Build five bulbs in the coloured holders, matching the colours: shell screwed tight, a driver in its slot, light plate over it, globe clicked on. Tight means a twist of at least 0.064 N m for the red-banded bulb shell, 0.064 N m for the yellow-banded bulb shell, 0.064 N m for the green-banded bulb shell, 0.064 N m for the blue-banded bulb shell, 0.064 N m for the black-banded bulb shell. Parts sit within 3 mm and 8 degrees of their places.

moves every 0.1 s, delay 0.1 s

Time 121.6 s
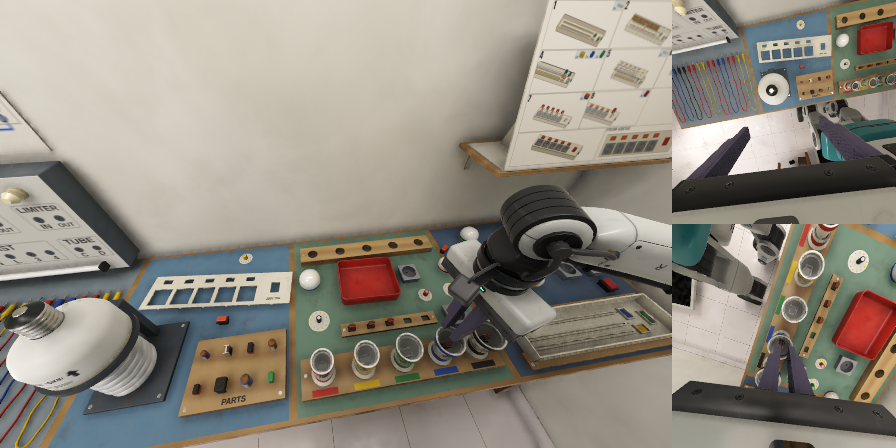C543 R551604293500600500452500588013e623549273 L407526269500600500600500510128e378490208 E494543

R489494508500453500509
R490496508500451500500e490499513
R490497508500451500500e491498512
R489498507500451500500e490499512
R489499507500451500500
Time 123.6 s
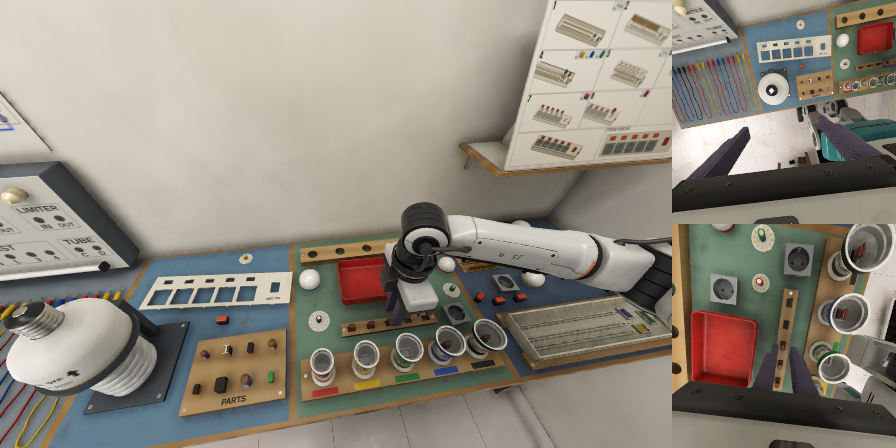C543 R531623308500600500514500401022e604559289 L407526269500600500600500510128e378490208 E494543

hold
hold
R499504501
R498509502e499500501
R498512501
R499512500
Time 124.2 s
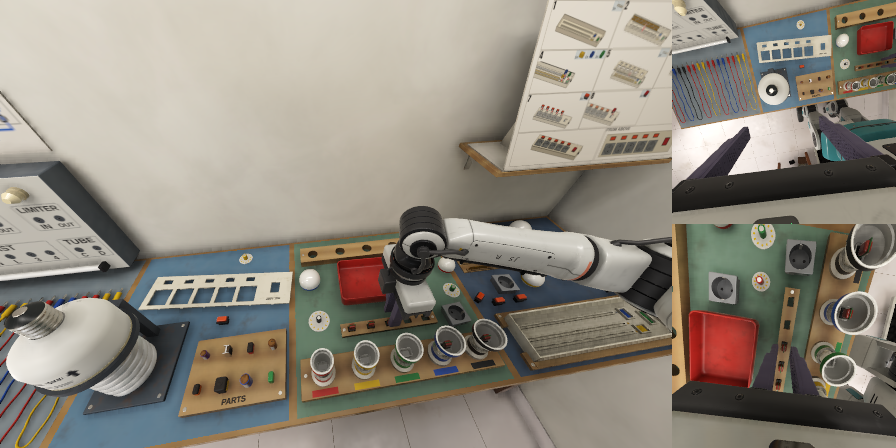C543 R531626308500600500514500401022e603559289 L407526269500600500600500510128e378490208 E494543

R500508500
R500504500
hold
hold
R500500500500500500478
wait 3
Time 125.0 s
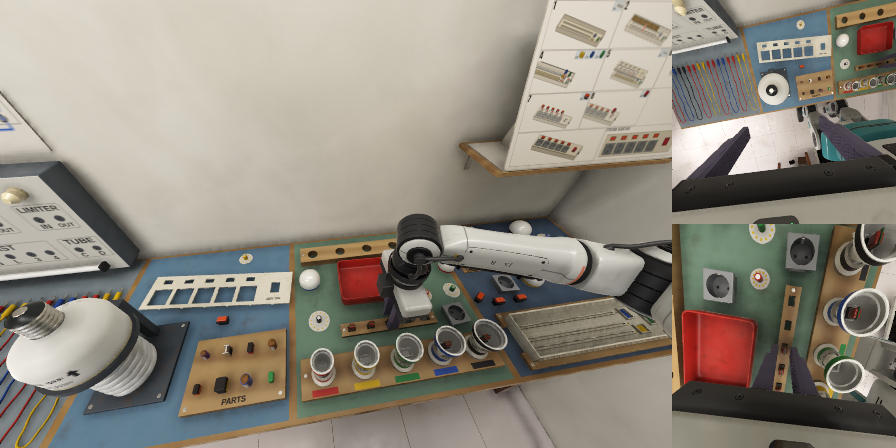C543 R531629308500600500514500401022e603560289 L407526269500600500600500510128e378490208 E494543

hold
hold
hold
hold
R500491500
R500480499
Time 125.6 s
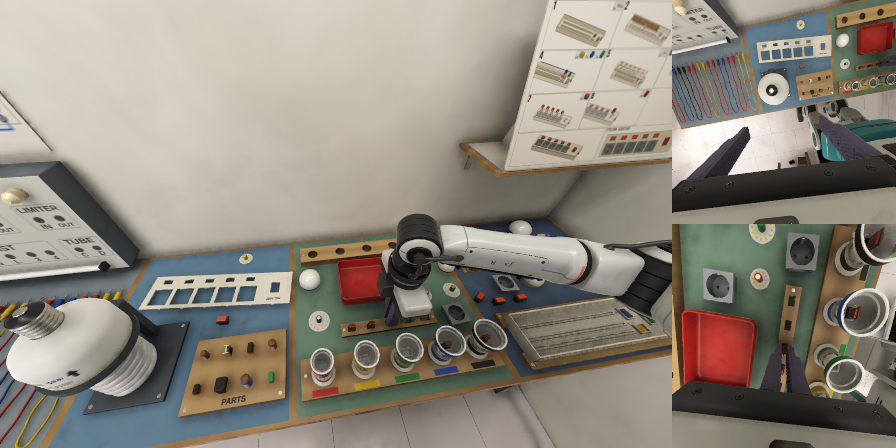C543 R531627308500600500514500401009e603560289 L407526269500600500600500510128e377490208 E494543

R501465494
R502452487
R504448475500500500500
R506453466
R507469464e508483499
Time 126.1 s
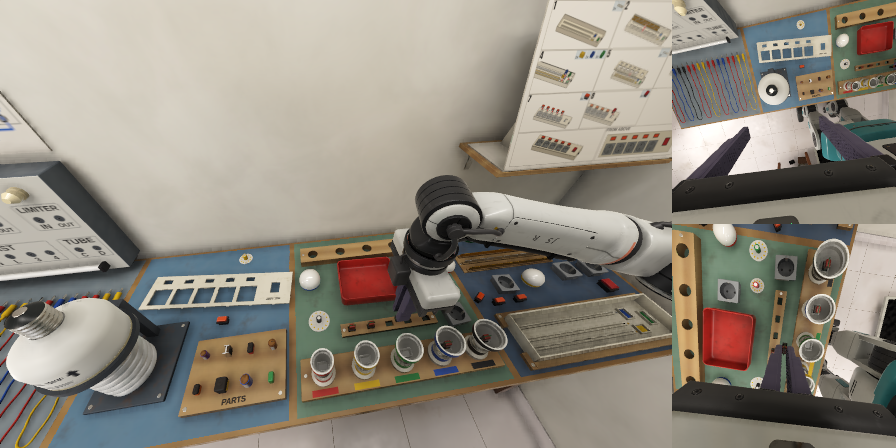C543 R532603298499600501514501401009e606550290 L407526269500600500600500510128e378490208 E494543

R506486468e506482499
R504503478e504491498
R502513489
R501511496
R500504499
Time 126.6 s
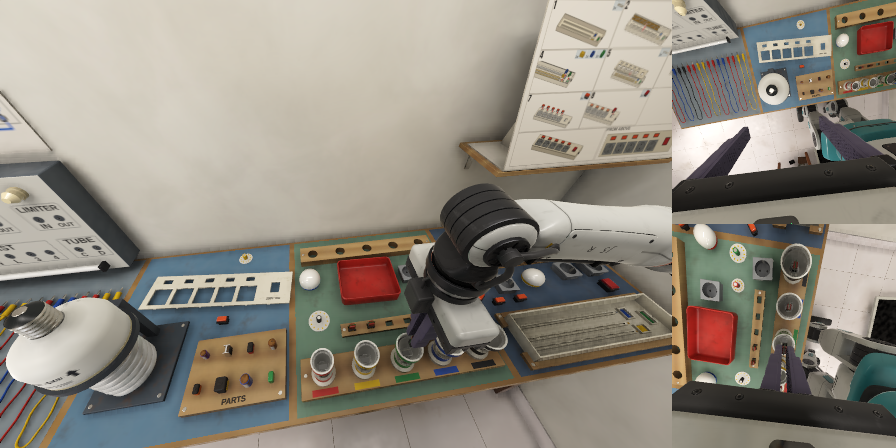C543 R534603288500600500514500401009e608546289 L407526269500600500600500510128e378490208 E494543

hold
hold
hold
R499505502
R498510502
R498516501
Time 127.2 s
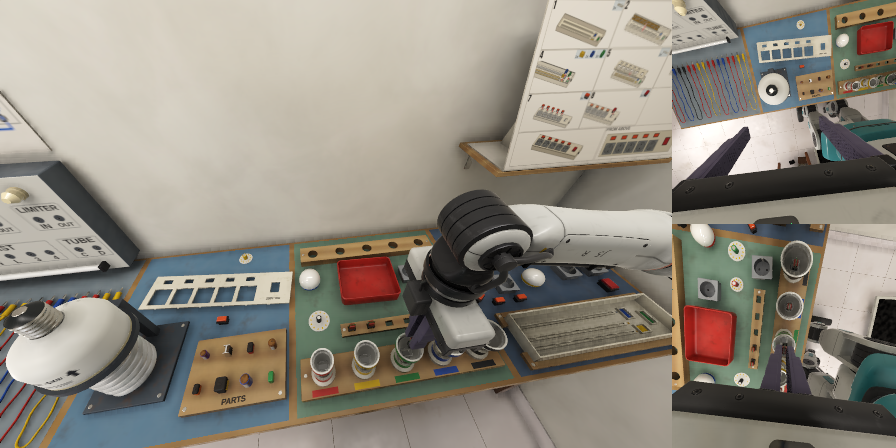C543 R534605288500600500514500401009e608548289 L407526269500600500600500510128e378490208 E494543

R499519501
R500516500
R500511500
R500507500
R500506500
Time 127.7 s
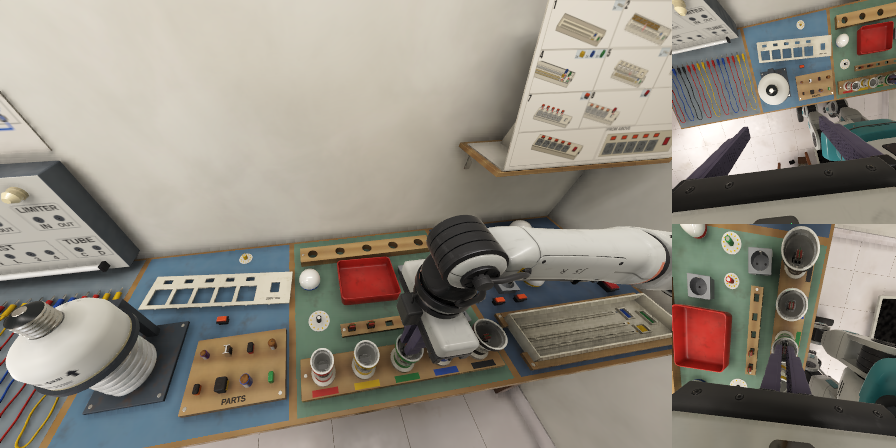C543 R533613289500600500514500401009e608552288 L407526269500600500600500510128e378490208 E494543

R500505500
R500504500
hold
hold
hold
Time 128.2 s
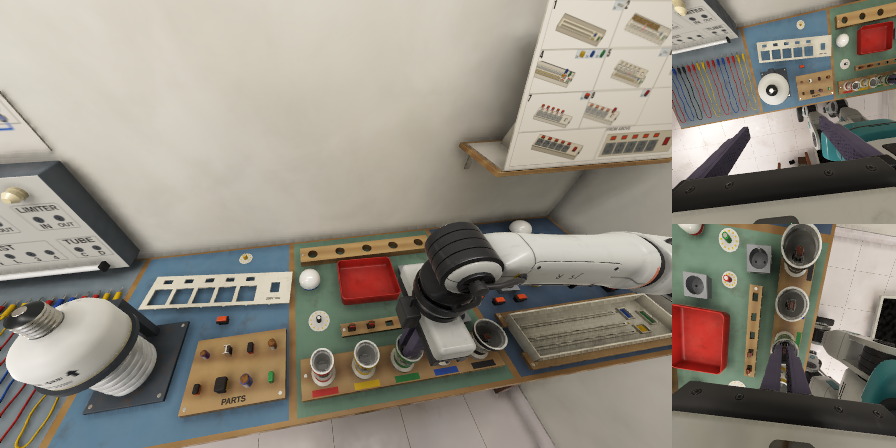C543 R533615289500600500514500401009e608553287 L407526269500600500600500510128e378490208 E494543

R500500500500500500514
R500500500500500500504
hold
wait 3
R500495501
R500487501
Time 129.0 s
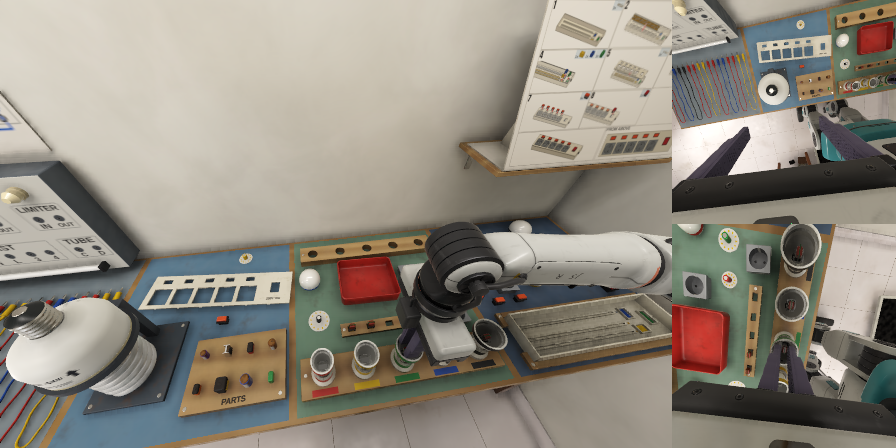C543 R533614288500600500514500401013e608553287 L407526269500600500600500510128e378490208 E494543

R496480502500500502500
R490477505499500506500
R484479509498500512500
R476484513497500519500
R471490516496500524500
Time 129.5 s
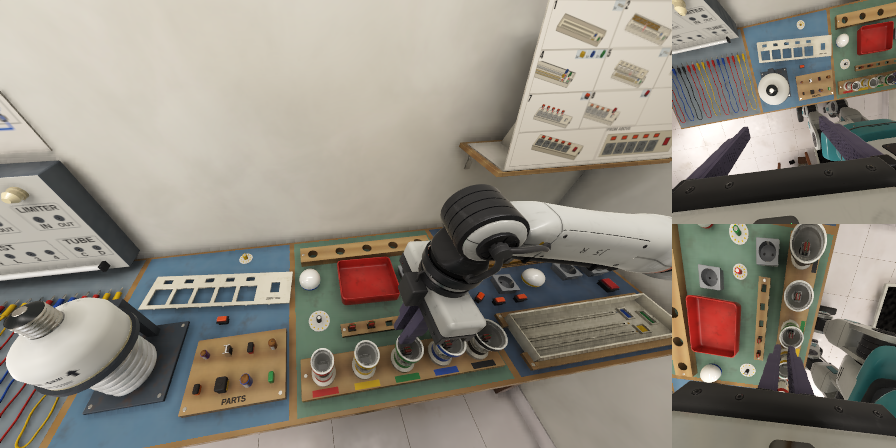C543 R526603292482598497514500401013e612549285 L407526269500600500600500510128e378490208 E494543

R470495517496500527500
R469503518497500527509
R470511518497500526500
R474523517497500521500
R480538514499500514500e497521493
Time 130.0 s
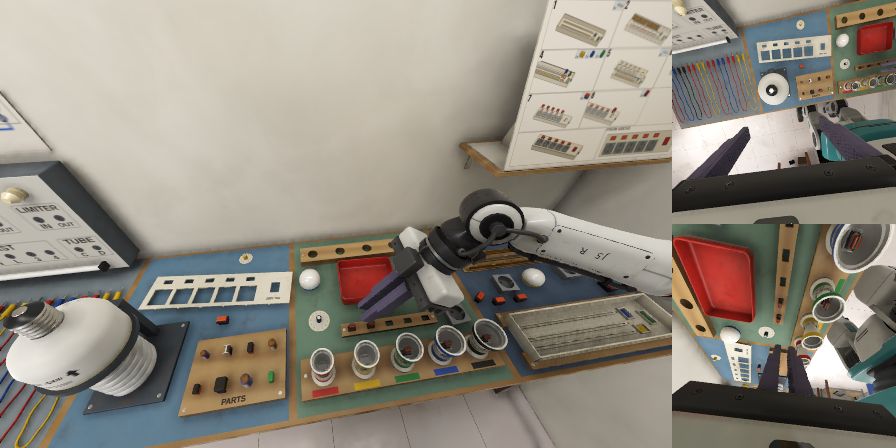C543 R512605301442581491514499401017e618556276 L407526269500600500600500510128e378490208 E494543

R487541508500500507500
R494532503500501503500
R498519500
R500508499
hold
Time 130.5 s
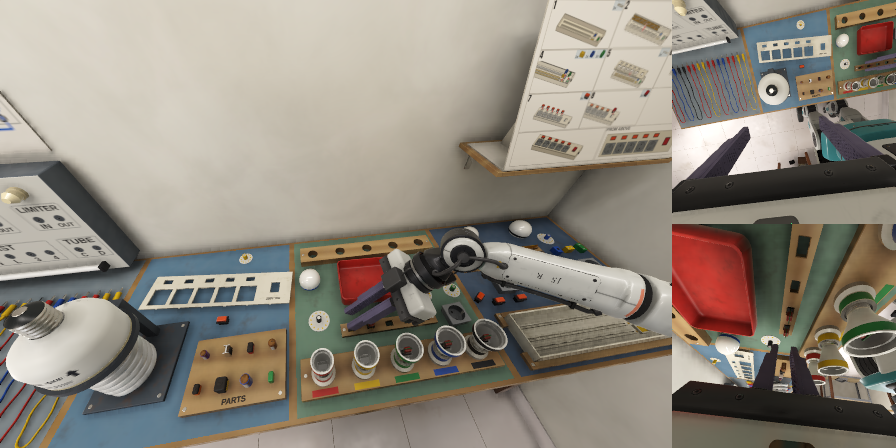C543 R507621305434575491514500401022e616565274 L407526269500600500600500510128e378490208 E494543

hold
hold
hold
R500505501
R500510501
R500512500
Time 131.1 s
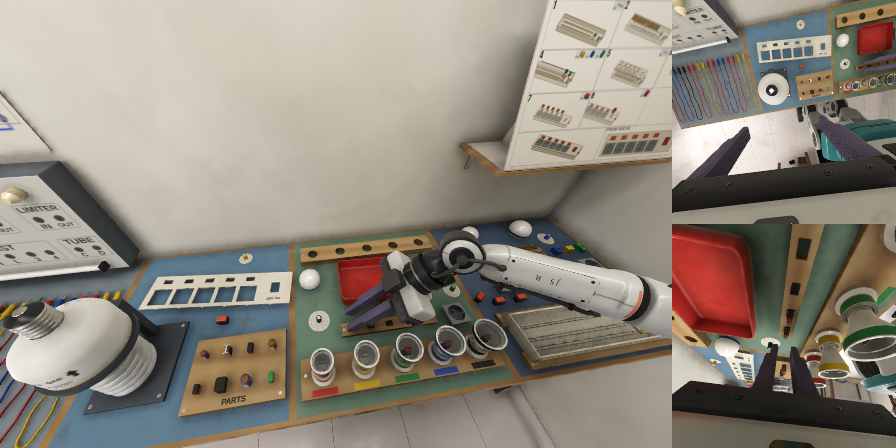C543 R507623305435575491514500401022e616565274 L407526269500600500600500510128e378490208 E494543

R500512499
R500509500
hold
R500501500
R500500500500500500478
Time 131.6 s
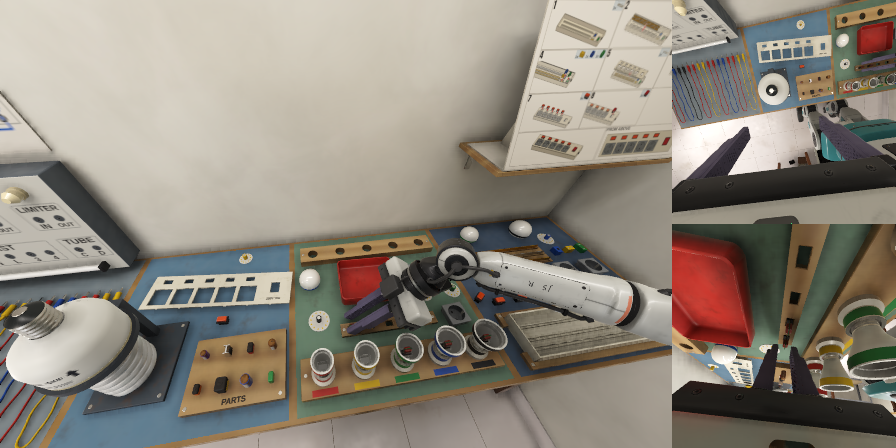C543 R507627305434575491514500401022e615567273 L407526269500600500600500510128e378490208 E494543

hold
hold
hold
hold
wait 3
R500491500
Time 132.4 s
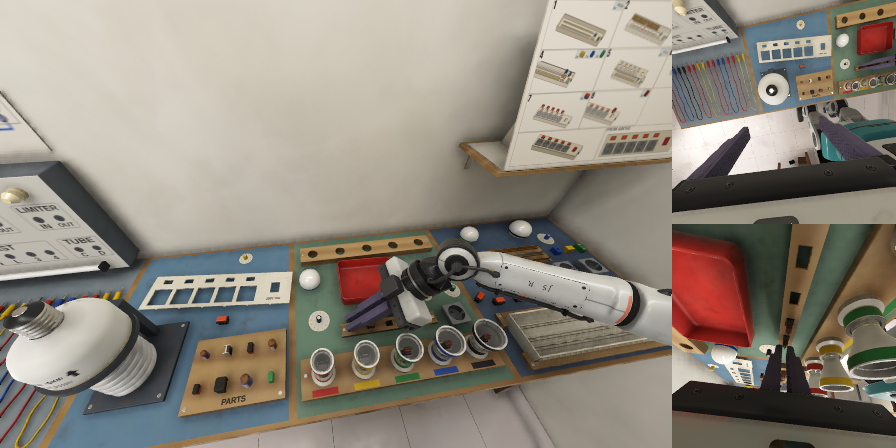C543 R507627305434575491514500401009e615567273 L407526269500600500600500510128e378490208 E494543

R499481498
R494467492
R488456484
R482454473
R476458465
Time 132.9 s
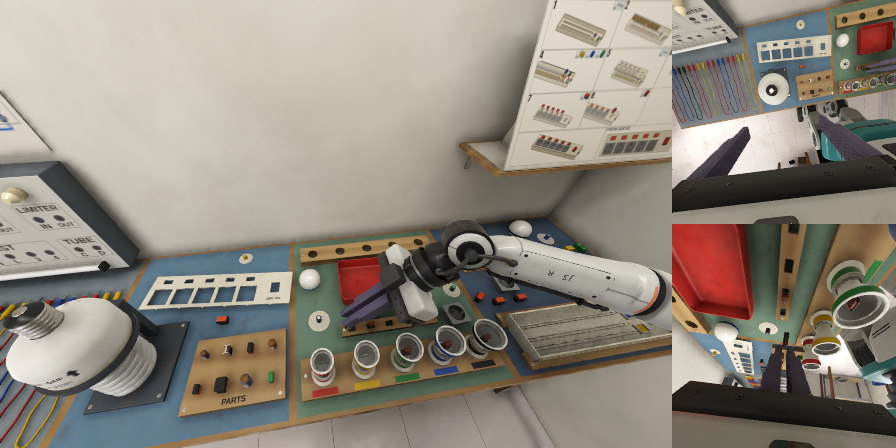C543 R503610300435575492513500401009e616563275 L407526269500600500600500510128e378490208 E494543

R474469462
R476482464e483499517
R483497476
R491507488
R497507495
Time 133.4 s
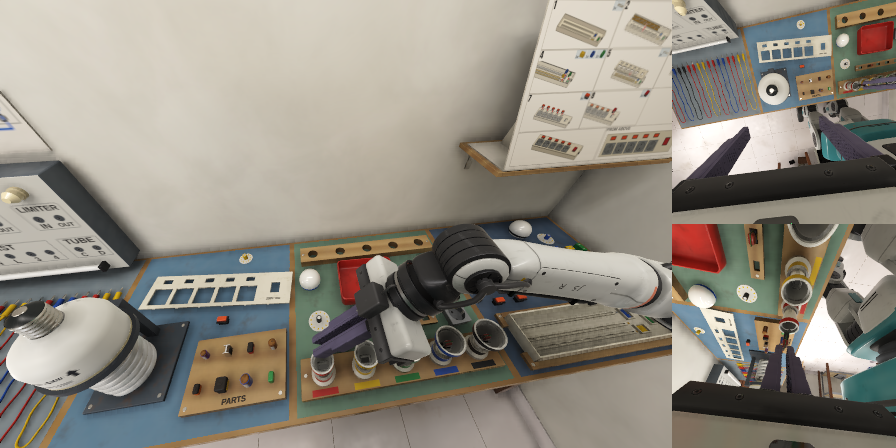C543 R491601283435575491514500401009e609562283 L407526269500600500600500510128e378490208 E494543

hold
R500501500
hold
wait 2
R501506501
R501512501
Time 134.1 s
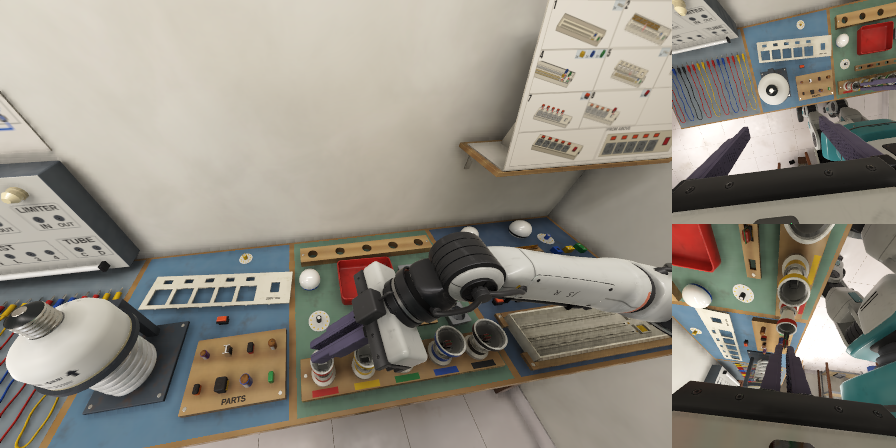C543 R491602282434575491514500401009e609563282 L407526269500600500600500510128e378490208 E494543

R501517501
R501519500500500499500
R500515500
R500511500
R500507500
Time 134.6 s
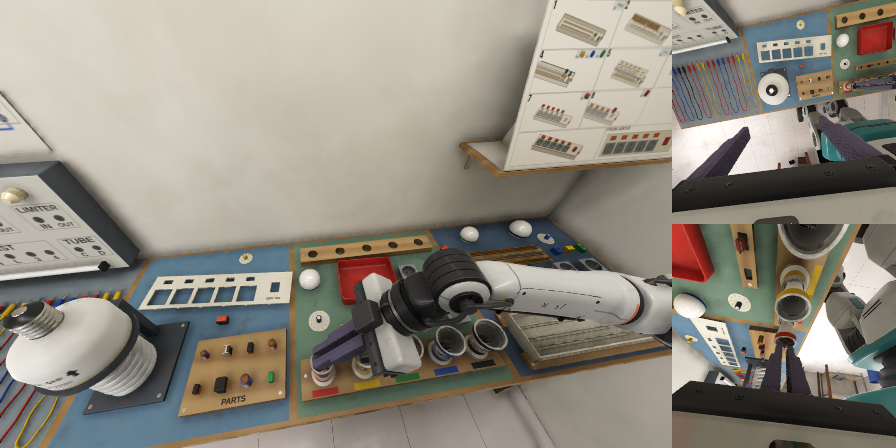C543 R491610282435576491514500401009e610567280 L407526269500600500600500510128e378490208 E494543

R500505500
R500504500
R500503500
R500502500
hold
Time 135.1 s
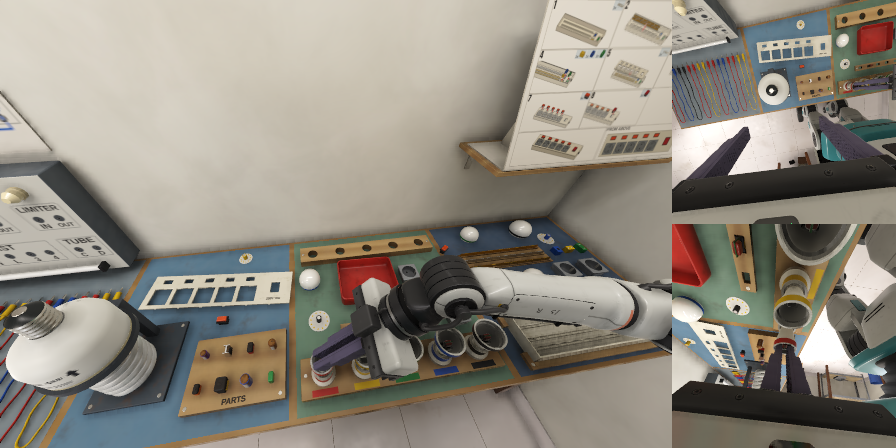C543 R491613282435575491514500401009e610567279 L407526269500600500600500510128e378490208 E494543

hold
R500500500500500500514
R500500500500500500504
hold
hold
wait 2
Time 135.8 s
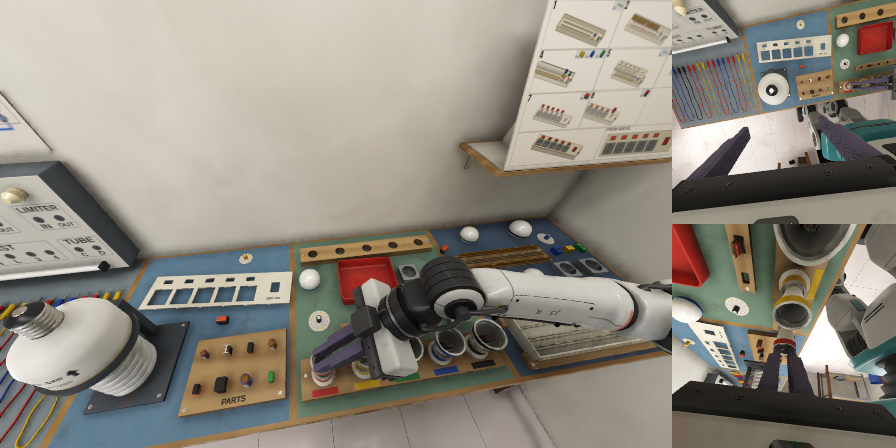C543 R491613282435575491514500401012e610567279 L407526269500600500600500510128e378490208 E494543

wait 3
R500499501
R500495501
R500489501
R503479503
R509471507
R518476516
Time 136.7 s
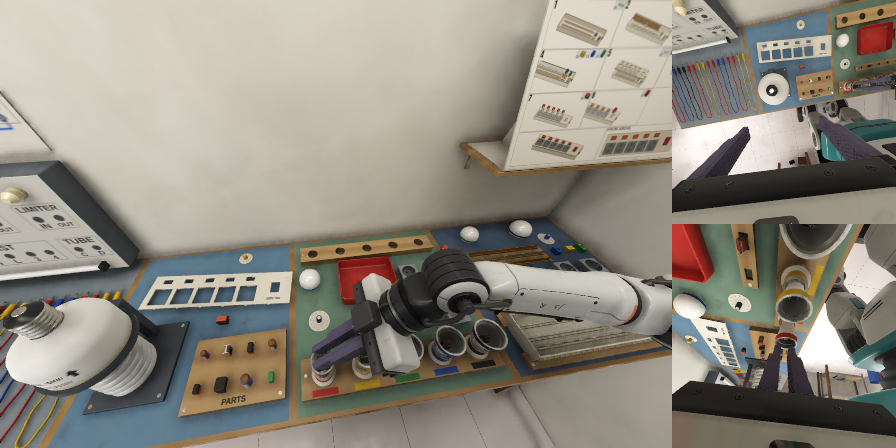C543 R492608283435575491514500401013e610565280 L407526269500600500600500510128e378490208 E494543

R531485529
R540498536
R542513538
R537528533500500500509
R528540525
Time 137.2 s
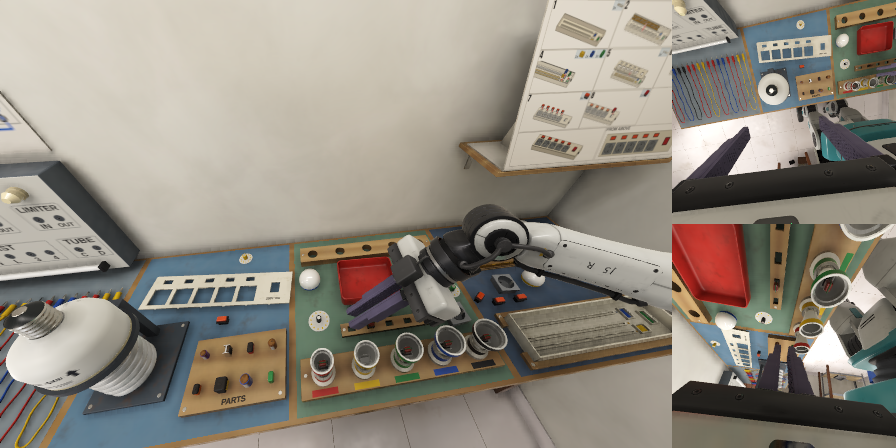C543 R511605300435575491514500401013e622557270 L407526269500600500600500510128e378490208 E494543

R518540516
R508530507
R502518502
hold
hold
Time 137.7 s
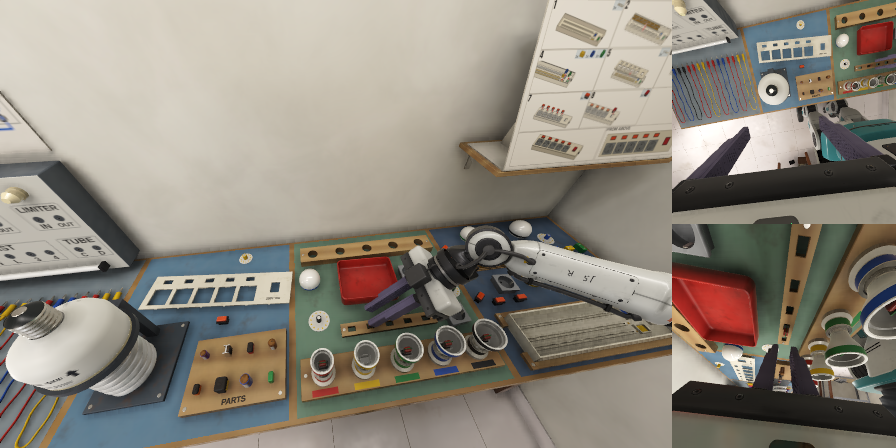C543 R518621306435575491514500401022e622561268 L407526269500600500600500510128e378490208 E494543

R500500499
hold
R500500500
hold
hold
R500505501
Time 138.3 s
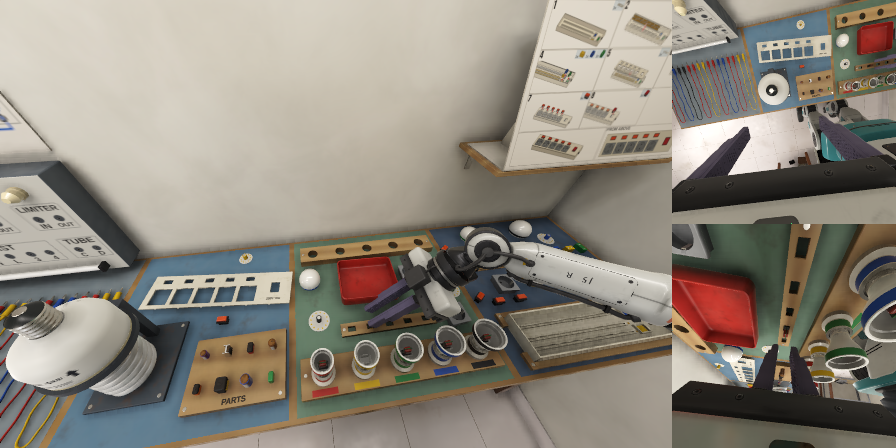C543 R518621306435576491514500401022e622561268 L407526269500600500600500510128e378490208 E494543

R499509501
R499512500
R500513500
R501508500
R500503500
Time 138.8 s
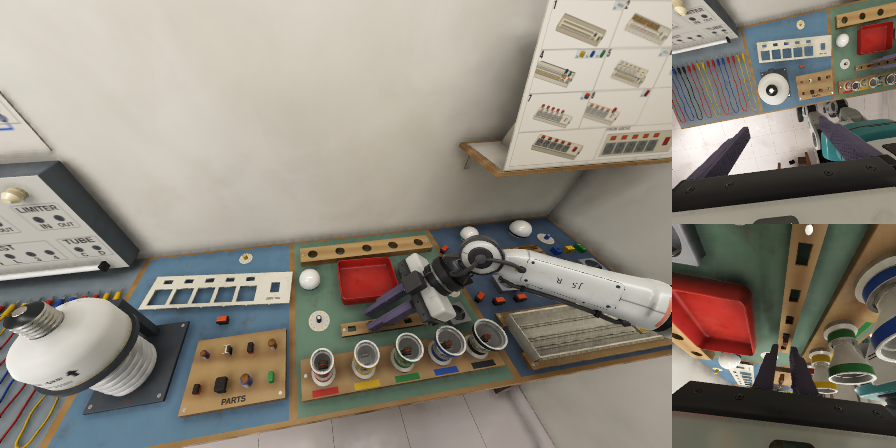C543 R518626306435575491514500401022e621563268 L407526269500600500600500510128e378490208 E494543

hold
hold
R500500500500500500478
hold
hold
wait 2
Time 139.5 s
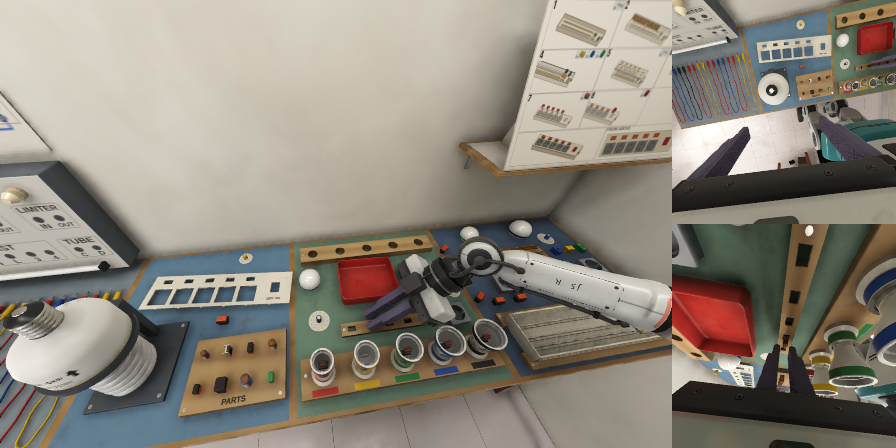C543 R518627306435575491514500401009e621563268 L407526269500600500600500510128e378490208 E494543

hold
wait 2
R501492500
R500481499e504490501
R498467495e506484501
R496456488
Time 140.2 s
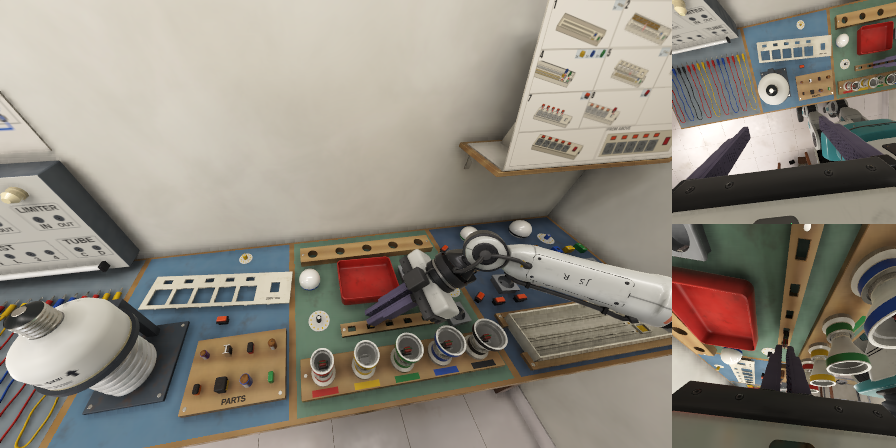C543 R518621306435576491513500401009e622561268 L407526269500600500600500510128e378490208 E494543

R493453476
R490456466
R489468462
R489483464
R492498476
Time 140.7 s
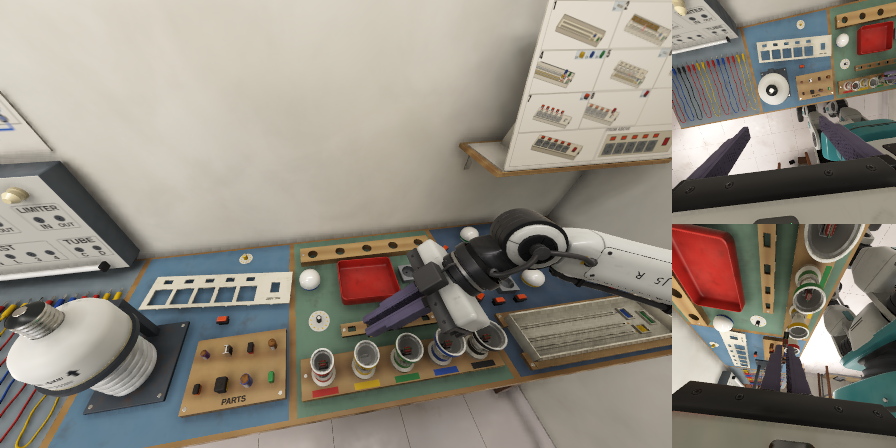C543 R513599290435576492513501401009e626553267 L407526269500600500600500510128e378490208 E494543

R496508488
R499508496
R500503499
hold
hold
R500500500
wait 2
R499506500
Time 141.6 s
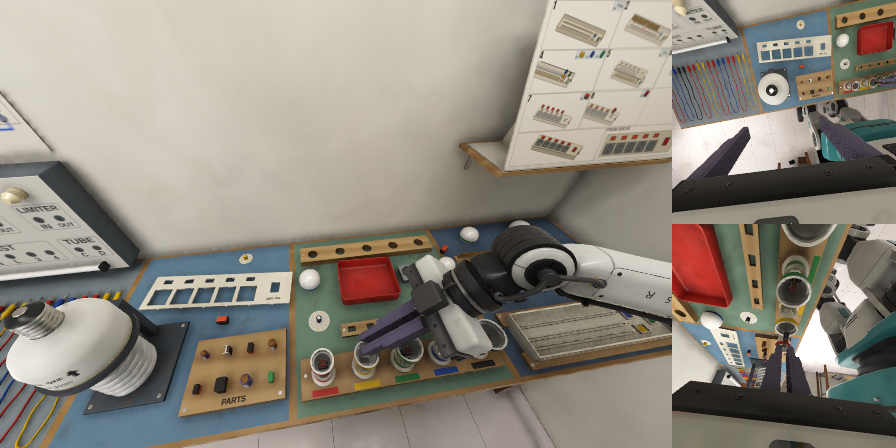C543 R512601285435575491514500401009e626554265 L407526269500600500600500510128e378490208 E494543

R499513501
R500517501
R500518500
R500515500
R500511500
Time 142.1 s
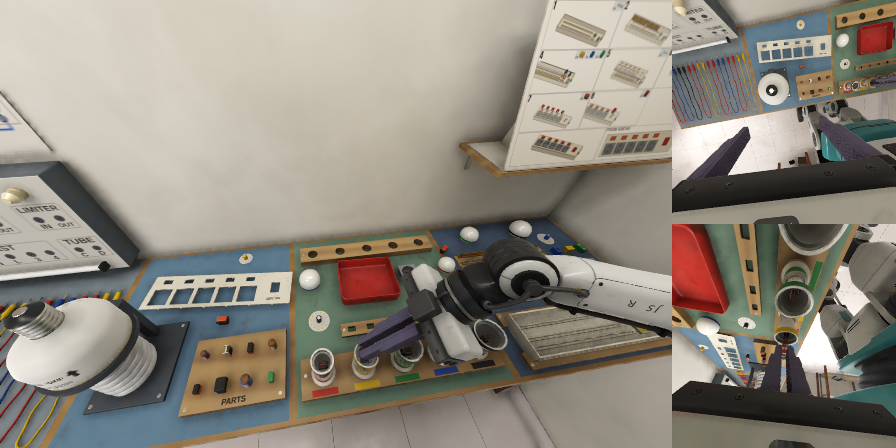C543 R511609285435575491514500401009e625557265 L407526269500600500600500510128e378490208 E494543

R500507500
R500505500
R500504500
R500504500
hold
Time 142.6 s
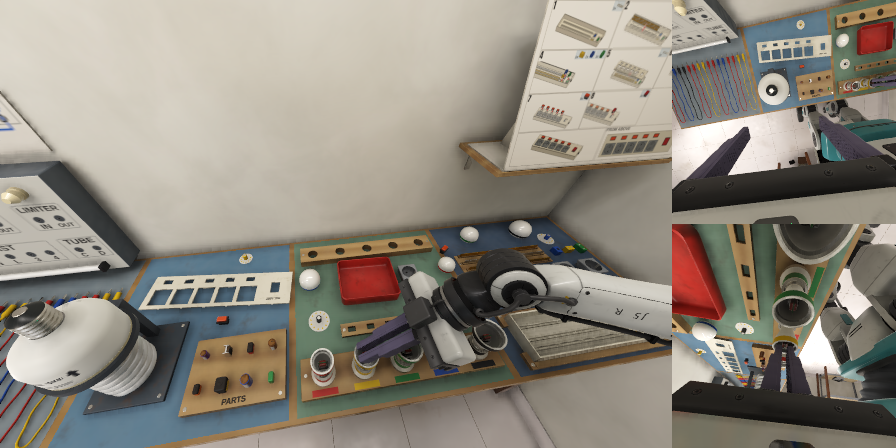C543 R511612285435575491514500401009e625558265 L407526269500600500600500510128e377490208 E494543

hold
R500502500500500500500
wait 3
R500502501
hold
hold
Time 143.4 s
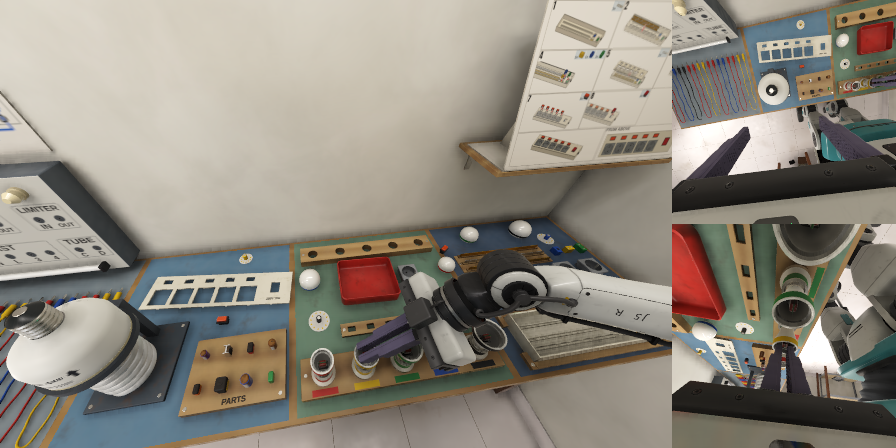C543 R511612285434575491514500401009e625558264 L407526269500600500600500510128e377490208 E494543

hold
R500502500
R500502499
hold
R500500499
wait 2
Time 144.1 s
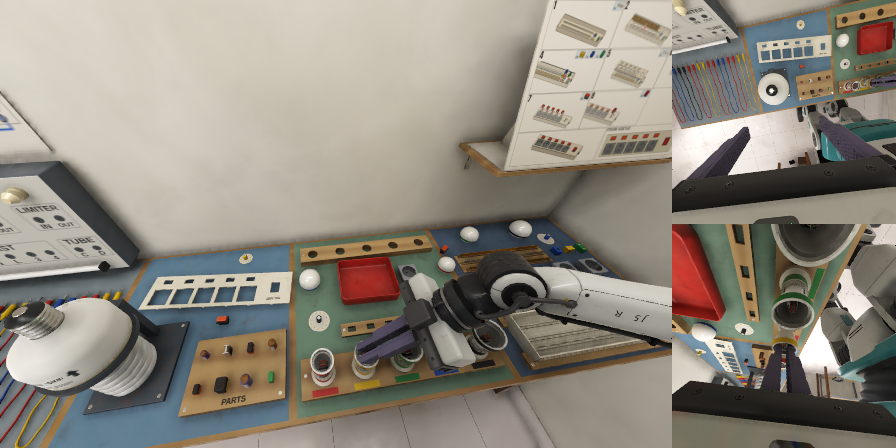C543 R511613285435575491514501401009e625558264 L407526269500600500600500510128e378490208 E494543

R500500499499500500514
R500500499500500500504
R500500499500500500500
hold
hold
hold
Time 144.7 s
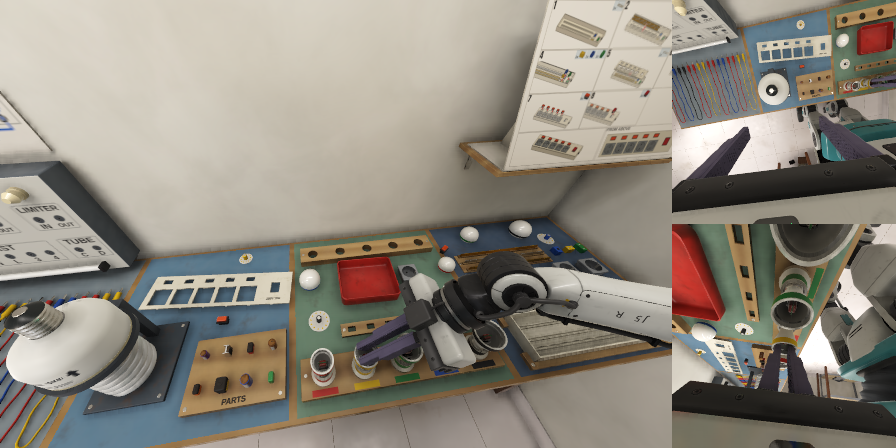C543 R511613285435575491514500401012e625558264 L407526269500600500600500510128e378490208 E494543

R500499500
R500491499
R501483501
R507481508500503499500
R515482517500509497500
R528490531500520492500
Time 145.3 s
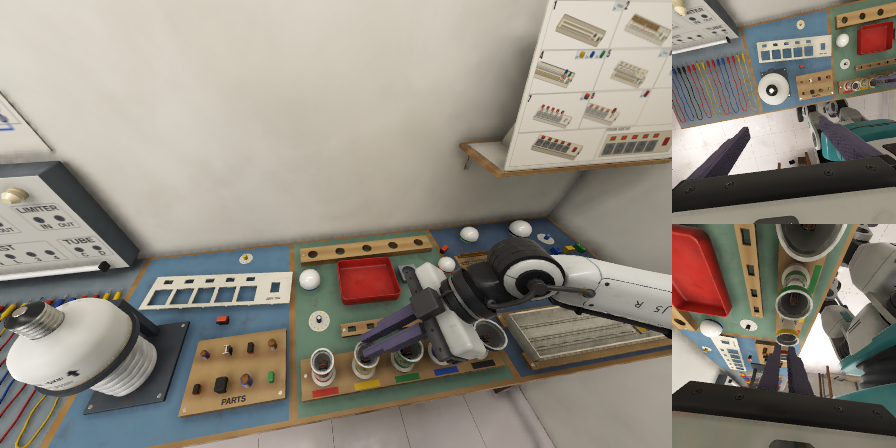C543 R514606287435576494510500400013e626555264 L407526269500600500600500510128e378490208 E494543

R541499543499530487512
R547506548497536486500
R549512549496537486500
R549516547494536486500e498498508
R548520545493534488500
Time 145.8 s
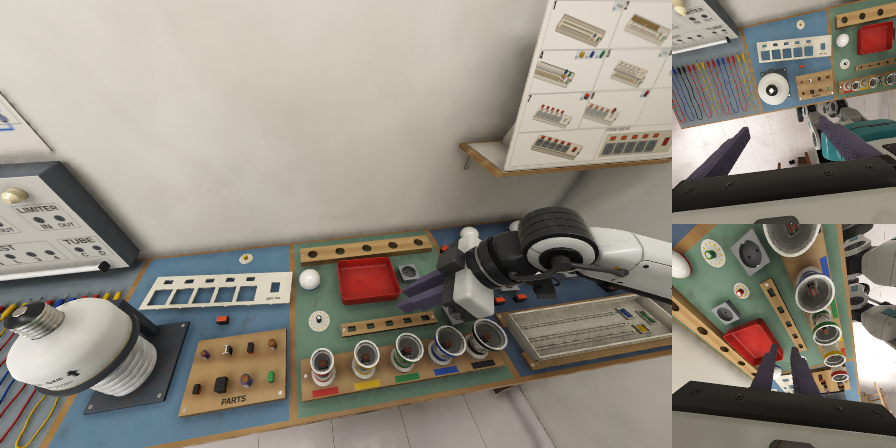C543 R537608311461589521451499413025e630549260 L407526269500600500600500510128e378490208 E494543

R544525541493528491500
R538529534494521493500
R524527522497512496500
R511521510
R504512503
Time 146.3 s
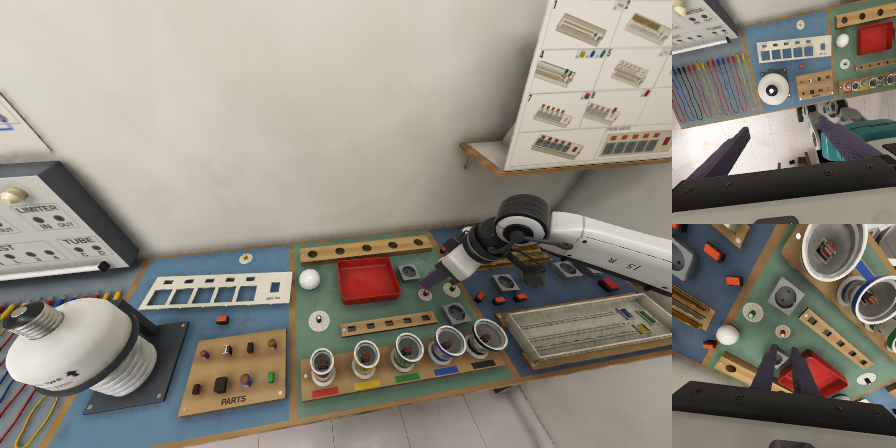C543 R556621328481596523421499439025e627551265 L407526269500600500600500510128e378490208 E494543

hold
hold
hold
hold
R499505501
R499510502
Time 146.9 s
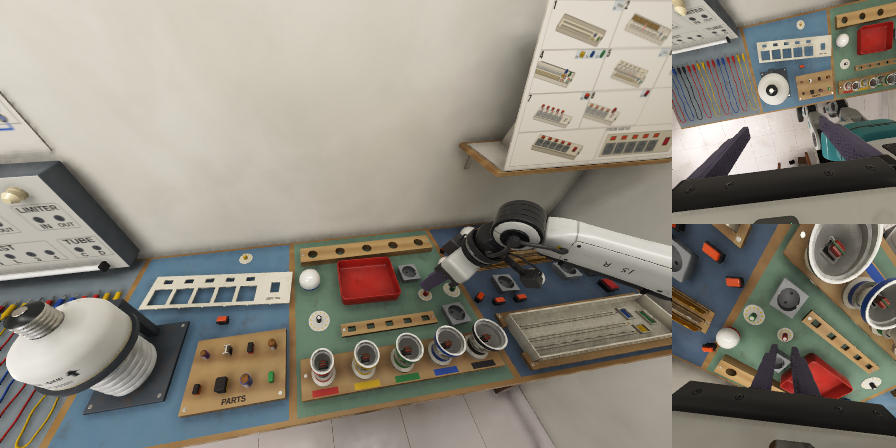C543 R557623329482595524421500439025e627552265 L407526269500600500600500510128e378490208 E494543

R500516501
R500519500
R500514500
R500507500
R500504500
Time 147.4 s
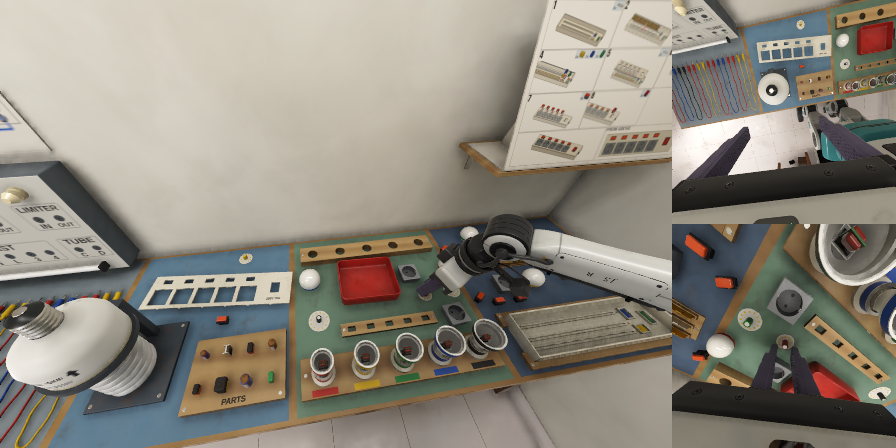C543 R557631329482595523421500439025e626555265 L407526269500600500600500510128e378490208 E494543

hold
R500501500
R500500500500500500475
R500500500
hold
hold
